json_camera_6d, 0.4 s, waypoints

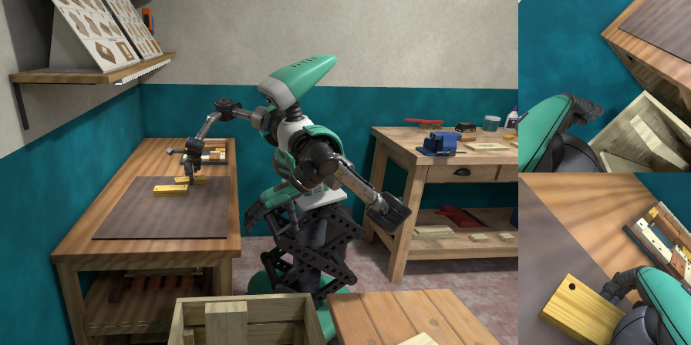R -317 29 1535, -2 92 38, -33 -37 87, 53, tips 15 12 124, 23 81 126, 6 80 125, -10 40 66, -21 39 60. L 35 136 851, -4 92 38, 100 7 -6, 96, tips 15 12 123, 21 -106 124, 4 -106 125, -13 -107 122, -28 -104 102. Base. Camera 649, 3 -92 -38
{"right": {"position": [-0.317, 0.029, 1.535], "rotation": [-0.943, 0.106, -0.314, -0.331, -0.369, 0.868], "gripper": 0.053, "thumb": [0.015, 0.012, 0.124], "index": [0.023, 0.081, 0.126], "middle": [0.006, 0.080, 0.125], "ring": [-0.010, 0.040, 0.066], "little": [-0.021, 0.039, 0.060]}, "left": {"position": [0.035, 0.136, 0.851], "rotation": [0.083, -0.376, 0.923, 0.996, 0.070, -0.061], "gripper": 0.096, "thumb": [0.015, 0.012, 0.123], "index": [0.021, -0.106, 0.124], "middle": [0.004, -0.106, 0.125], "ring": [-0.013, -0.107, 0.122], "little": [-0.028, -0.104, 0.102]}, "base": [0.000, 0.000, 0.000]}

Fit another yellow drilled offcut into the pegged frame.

{"right": {"position": [-0.316, 0.029, 1.535], "rotation": [-0.943, 0.106, -0.315, -0.331, -0.368, 0.869], "gripper": 0.036, "thumb": [0.016, 0.028, 0.123], "index": [0.023, 0.073, 0.125], "middle": [0.006, 0.072, 0.124], "ring": [-0.010, 0.040, 0.063], "little": [-0.020, 0.039, 0.057]}, "left": {"position": [0.035, 0.136, 0.851], "rotation": [0.068, -0.374, 0.925, 0.997, 0.059, -0.050], "gripper": 0.096, "thumb": [0.015, 0.012, 0.123], "index": [0.021, -0.106, 0.124], "middle": [0.004, -0.106, 0.125], "ring": [-0.013, -0.107, 0.122], "little": [-0.028, -0.104, 0.102]}, "base": [0.000, 0.000, 0.000]}
